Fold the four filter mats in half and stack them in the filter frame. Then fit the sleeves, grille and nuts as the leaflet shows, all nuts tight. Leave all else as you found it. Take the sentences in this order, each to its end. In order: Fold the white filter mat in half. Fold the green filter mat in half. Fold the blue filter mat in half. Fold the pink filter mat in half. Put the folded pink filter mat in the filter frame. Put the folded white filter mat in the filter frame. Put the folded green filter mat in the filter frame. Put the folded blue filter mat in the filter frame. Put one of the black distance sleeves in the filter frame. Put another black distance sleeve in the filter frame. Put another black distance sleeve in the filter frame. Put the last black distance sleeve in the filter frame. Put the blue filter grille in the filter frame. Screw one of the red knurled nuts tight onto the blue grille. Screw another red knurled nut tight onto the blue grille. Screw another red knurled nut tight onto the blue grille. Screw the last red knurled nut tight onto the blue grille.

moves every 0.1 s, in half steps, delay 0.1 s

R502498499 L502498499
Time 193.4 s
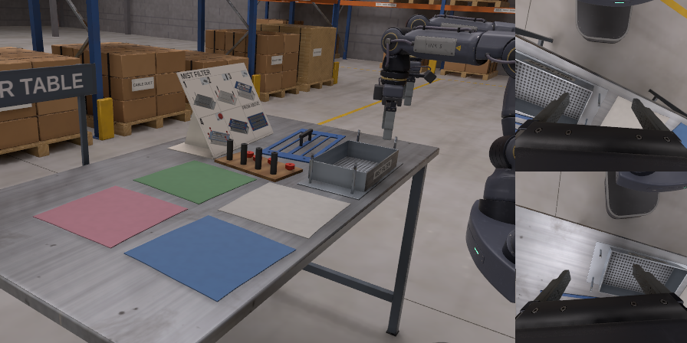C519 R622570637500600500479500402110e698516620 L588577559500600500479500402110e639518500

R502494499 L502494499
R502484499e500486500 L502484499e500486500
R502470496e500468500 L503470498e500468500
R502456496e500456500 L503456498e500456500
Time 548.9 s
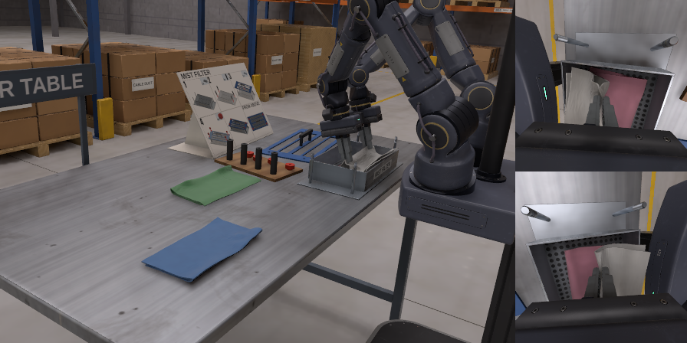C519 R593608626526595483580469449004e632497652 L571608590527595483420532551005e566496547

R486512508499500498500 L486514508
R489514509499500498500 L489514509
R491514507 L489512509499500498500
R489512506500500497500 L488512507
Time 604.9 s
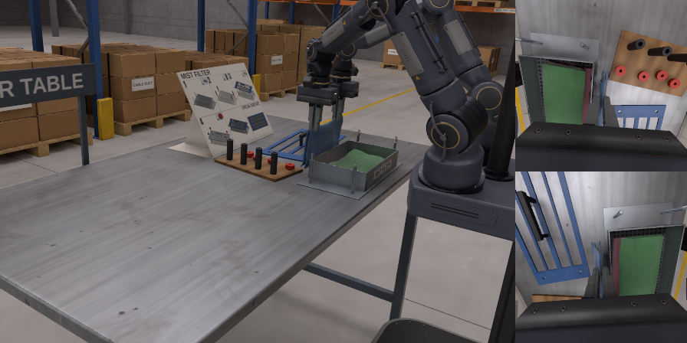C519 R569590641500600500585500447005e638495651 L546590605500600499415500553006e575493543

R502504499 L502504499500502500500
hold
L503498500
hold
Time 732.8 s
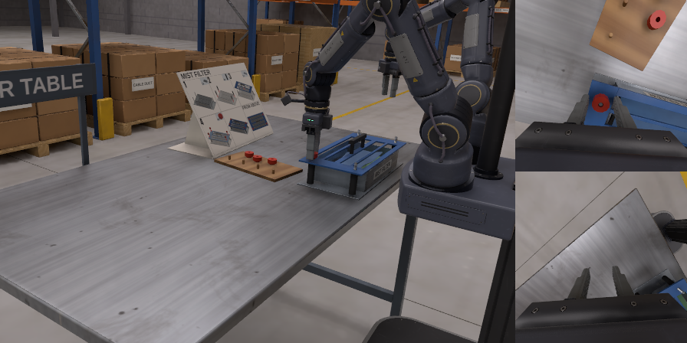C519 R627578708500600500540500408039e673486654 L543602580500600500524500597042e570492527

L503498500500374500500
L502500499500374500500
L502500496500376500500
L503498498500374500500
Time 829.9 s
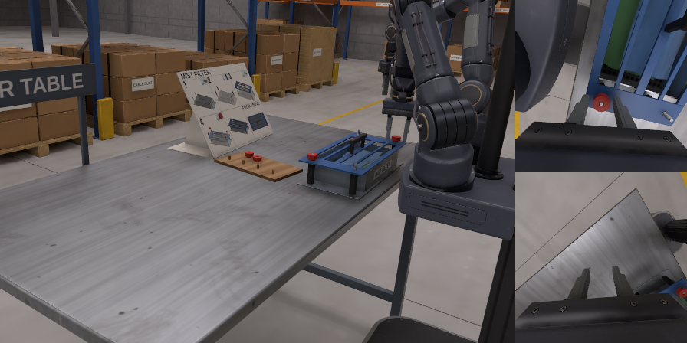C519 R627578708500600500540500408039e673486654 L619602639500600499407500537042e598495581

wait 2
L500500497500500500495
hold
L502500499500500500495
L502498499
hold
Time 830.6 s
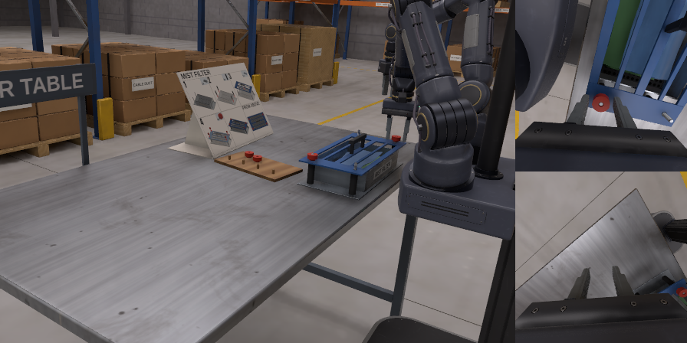C519 R627578708500600500540500408039e673486654 L619602639500600499407500537042e598495581

L500498497500500500495
hold
L500500497500500500495
hold
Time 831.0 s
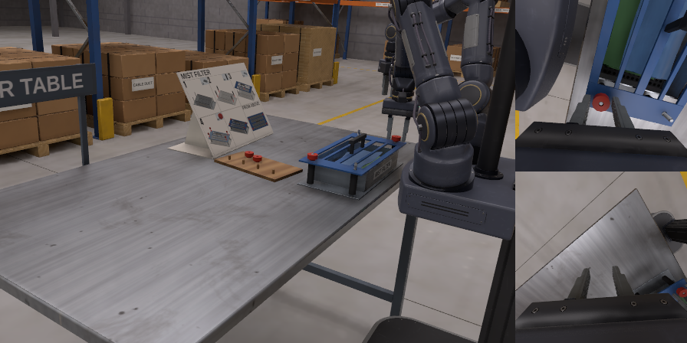C519 R627578708500600500540500408039e673486654 L619602639500600499407500537034e598495581

L500498497503500500495
L500498497
L500498497500500500495
hold
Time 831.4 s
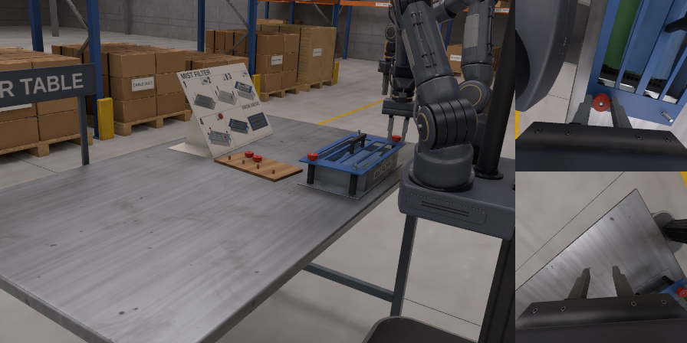C519 R627578708500600500540500408039e673486654 L619602639500600500407500537028e598495581

L500498497500500500495
hold
L500498497500500500495
hold
L500498497500500500504
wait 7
L500500497500518500500
L500500497500550500500
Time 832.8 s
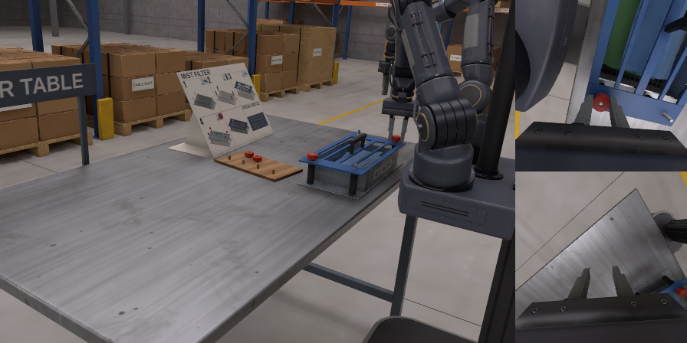C519 R627578708500600500540500408039e673486654 L619602639500600499407500537027e598495581

L500500497500574500500
L500500497500582500500
L500500497500582500500
L500500497500582500500
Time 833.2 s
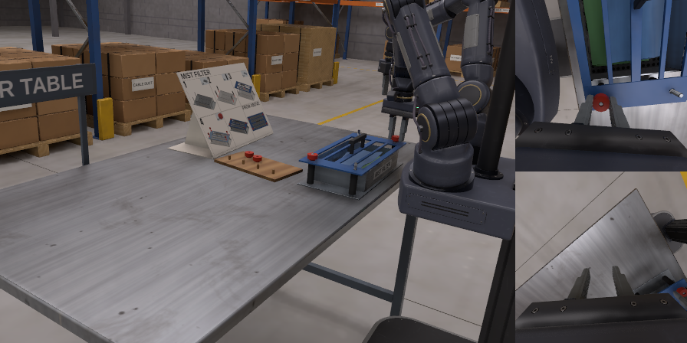C519 R627578708500600500540500408039e673486654 L619602639500600499433500574027e593497582

L500500497500582500500
L500498497500582500500
L500498497500582500500
L500498497500582500500
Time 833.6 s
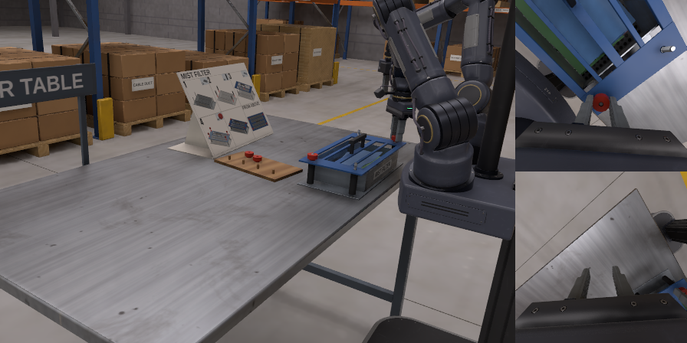C519 R627578708500600500540500408039e673486654 L619602639499600499487500599027e587500582

L500498497500582500500
L500498497500582500500
L500498497500582500500
L500498497499582498500
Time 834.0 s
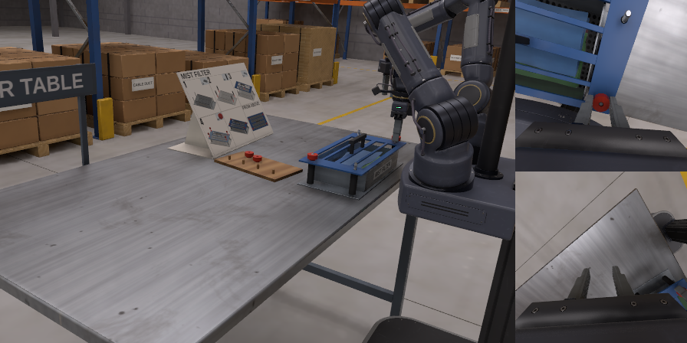C519 R627578708500600500540500408039e673486654 L619602639499600500545501590027e582503583

L500498497499582498500
L500498497500584500500
L500498497500584500500
L500498497500582500500
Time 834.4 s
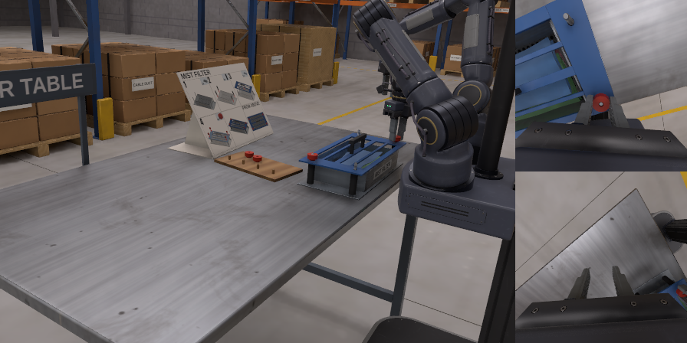C519 R627578708500600500540500408039e673486654 L619602639499600500588501548027e576507584

L500498497500582500500
L500498497500580500500
L500498497500582500500
L500498497500564500500
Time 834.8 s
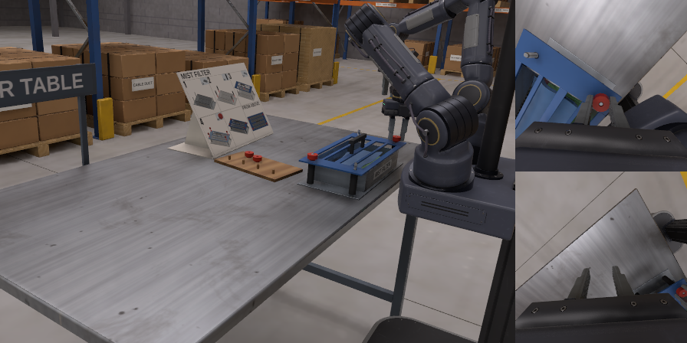C519 R627578708500600500540500408039e673486654 L619602639499600500600501491027e572512585

L500498497500534500500
L500498497500510500500
hold
hold
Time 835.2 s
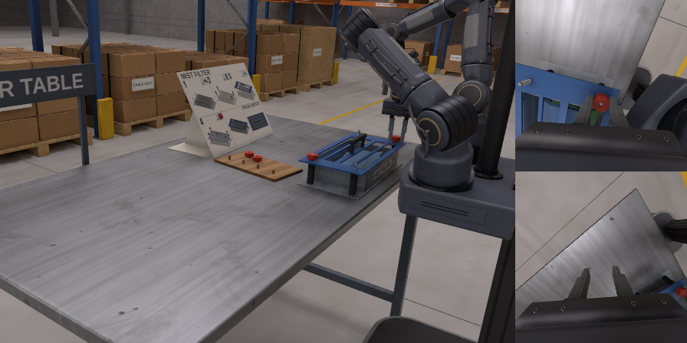C519 R627578708500600500540500408039e673486654 L619602639500600500593500462027e570514585

L500498497500500500515
hold
hold
hold
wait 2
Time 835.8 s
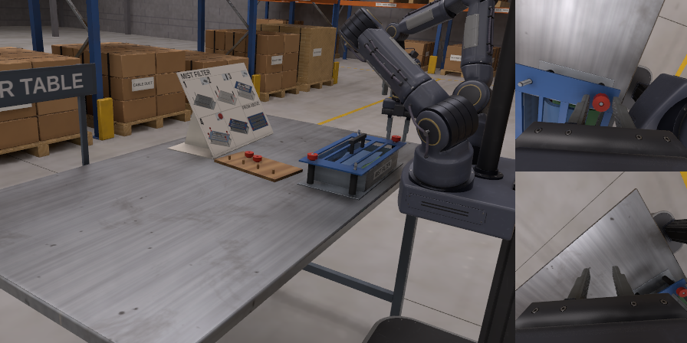C519 R627578708500600500540500408039e673486654 L619602639500600500593500462042e570514585

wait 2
L500500497500472500500
L500500497500426500500
L503498498501390502500
L502498499501376502500
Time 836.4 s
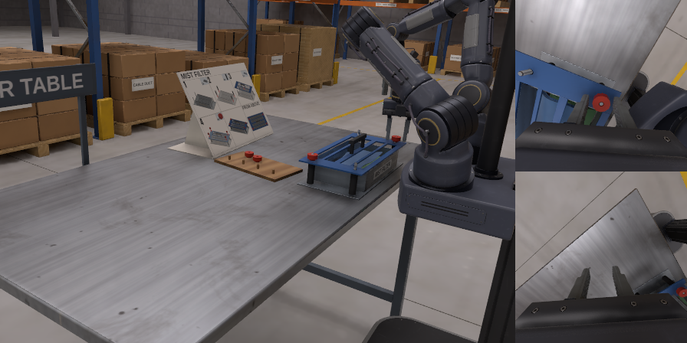C519 R627578708500600500540500408039e673486654 L619602639500600500599500485042e571512585

L500498497500376500500
L500498497502374499500
L500498497501374502500
L500498497501374502500
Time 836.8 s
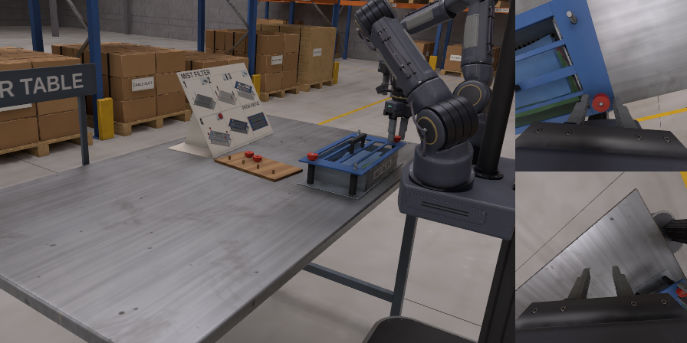C519 R627578708500600500540500408039e673486654 L619602639500600500574500567042e579505584

L500498497500378500500
L499500496500376500500
L500498497500374500500
L500498497501376502500
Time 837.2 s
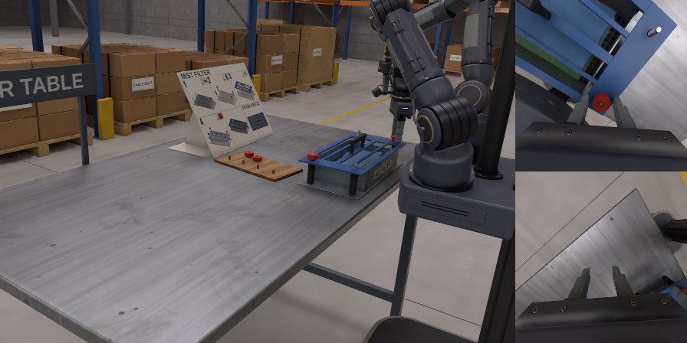C519 R627578708500600500540500408039e673486654 L619602639499600499494501600042e587500582

L500498497501374502500
L500498497500374500500
L500498497500402500500
L500498497500452500500
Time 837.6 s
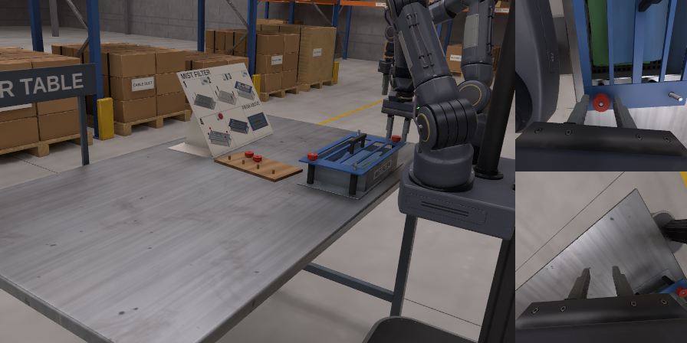C519 R627578708500600500540500408039e673486654 L619602639499600499417500556042e597495581

hold
L500500497
hold
hold
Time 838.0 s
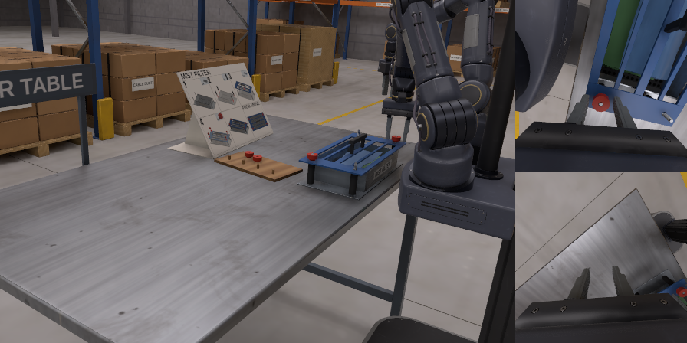C519 R627578708500600500540500408039e673486654 L619602639500600499407500538042e599495581

hold
L502498499500500500495
hold
L500498497500500500495
L500500497500500500495
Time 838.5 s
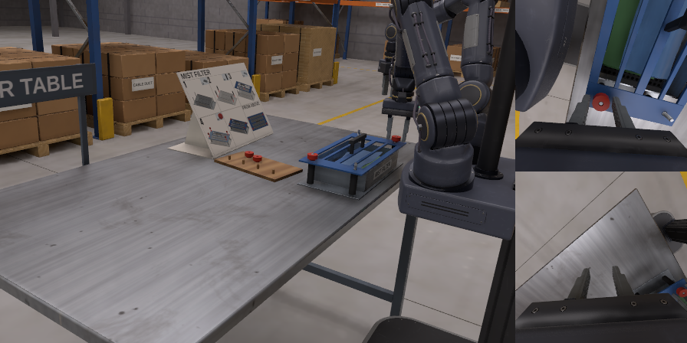C519 R627578708500600500540500408039e673486654 L619602639500600499407500538037e599495581

hold
hold
L500498497501500502495
L500498497501500502495
hold
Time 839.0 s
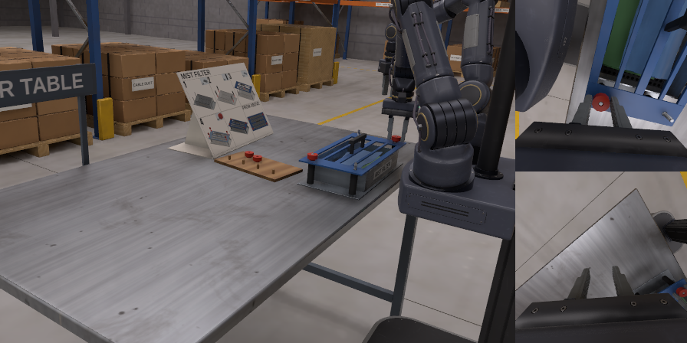C519 R627578708500600500540500408039e673486654 L619602639499600499407500538032e599495581

L500498497500500500495
hold
L500498497
hold
L500498497500500500495
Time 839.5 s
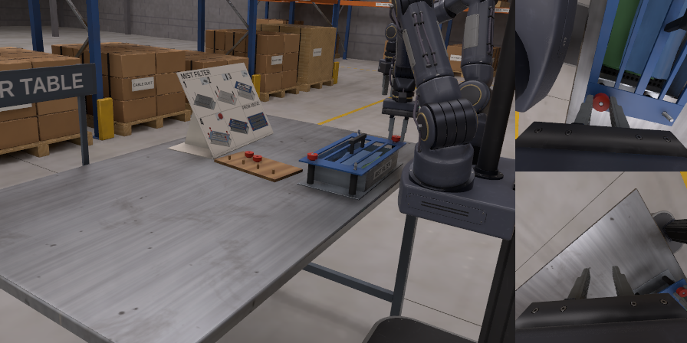C519 R627578708500600500540500408039e673486654 L619602639499600499407500538027e599495581

hold
L500498497500500500504
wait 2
L500498497500518500500
L500498497500550500500
L500498497500572500500
L500498497500580500500
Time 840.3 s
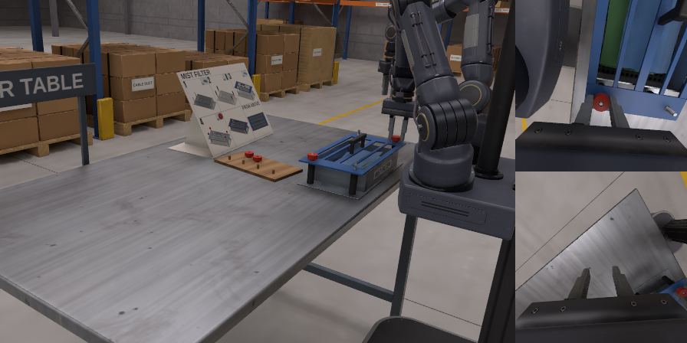C519 R627578708500600500540500408039e673486654 L619602639499600499415500552027e597495581

L500498497500584500500
L500498497500582500500
L500498497500582500500
L500498497500584500500
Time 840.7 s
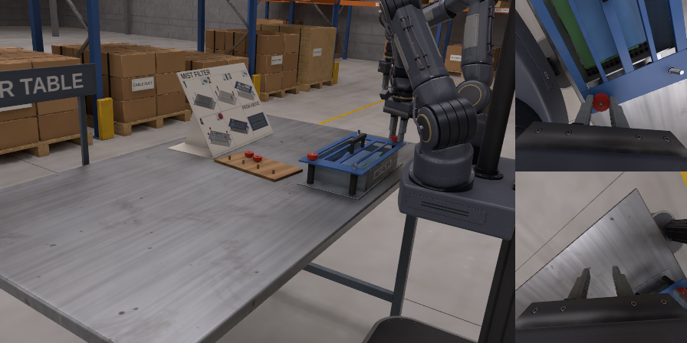C519 R627578708500600500540500408039e673486654 L619602639499600499458500591027e591498582

L500498497500584500500
L500498497499582498500
L500498497499582498500
L500498497500582500500
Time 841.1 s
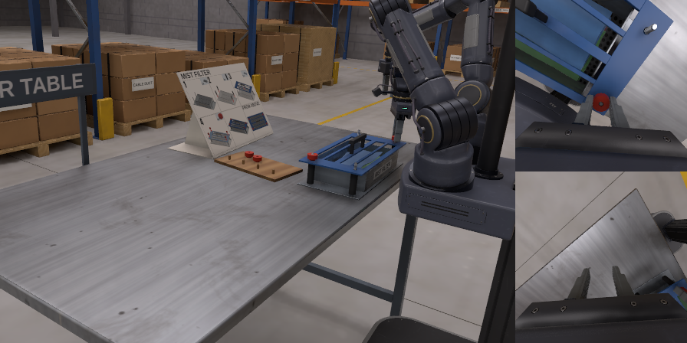C519 R627578708500600500540500408039e673486654 L619602639499600500517501599027e585501583

L500498497500584500500
L500498497500582500500
L500498497500582500500
L500498497499582498500
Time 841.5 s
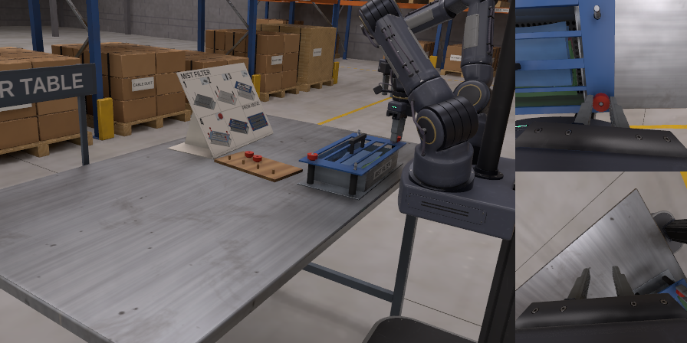C519 R627578708500600500540500408039e673486654 L619602639499600500569501572027e580505583

L500498497499582498500
L500498497500582500500
L500498497500584500500
L500498497500582500500
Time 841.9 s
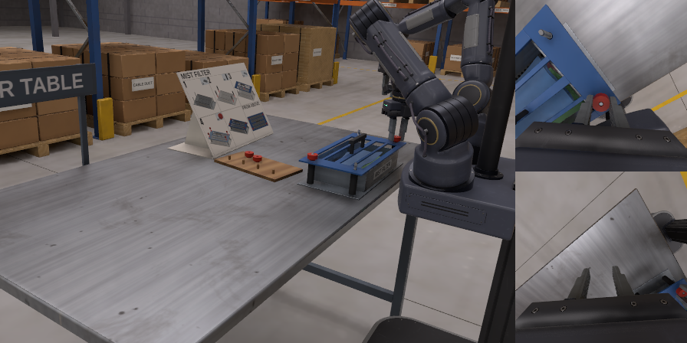C519 R627578708500600500540500408039e673486654 L619602639499600500598501521027e574509584

L500498497500582500500
L500498497500564500500
L500498497500534500500
hold
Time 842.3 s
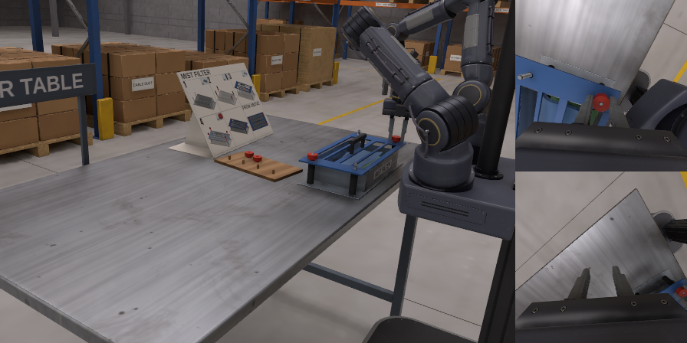C519 R627578708500600500540500408039e673486654 L619602639500600501594501467027e570513585

hold
L500498497500500500515
hold
hold
hold
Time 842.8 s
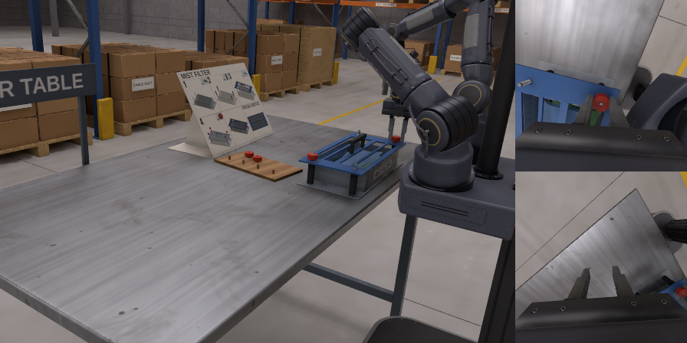C519 R627578708500600500540500408039e673486654 L619602639500600501592501462027e570514585

hold
hold
hold
L500500497500474500500
L500500497500426500500
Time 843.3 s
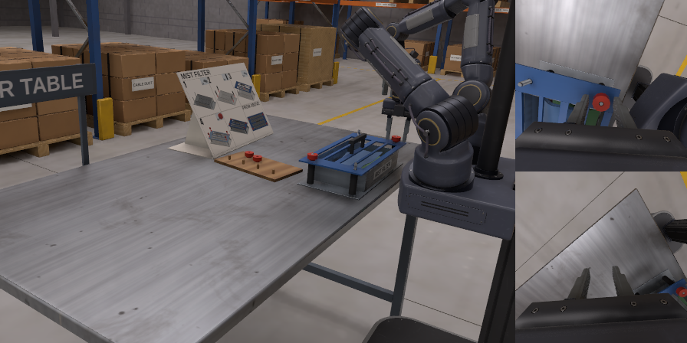C519 R627578708500600500540500408039e673486654 L619602639500600500592501462042e570514585

L502498499501390502500
L502498499501378502500
L500498497500376500500
L500498497500376500500
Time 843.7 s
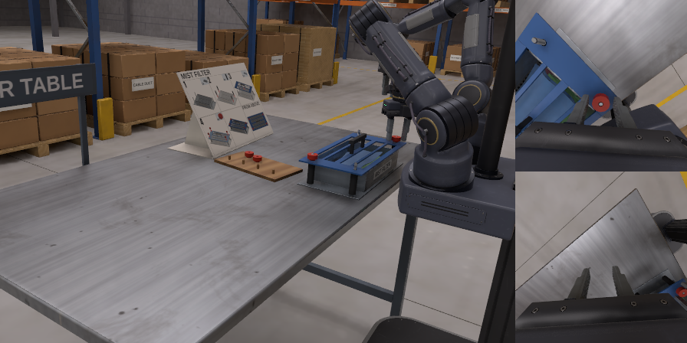C519 R627578708500600500540500408039e673486654 L619602639499600500596501528042e576508584

L500498497501374502500
L502498496501376502500
L500498497501376502500
L500498497500378500500
